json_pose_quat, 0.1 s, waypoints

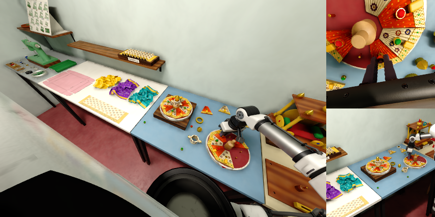R 692 -132 861, 9 6 -99, -54 84 0, 15. Base. Camera 239 37 1448, 59 31 -74, 47 -88 0
{"arm": {"position": [0.692, -0.132, 0.861], "rotation": [0.050, -0.283, 0.958, 0.017], "gripper": 0.015}, "base": [0.000, 0.000, 0.000]}

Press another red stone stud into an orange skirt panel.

{"arm": {"position": [0.691, -0.131, 0.855], "gripper": 0.000}}
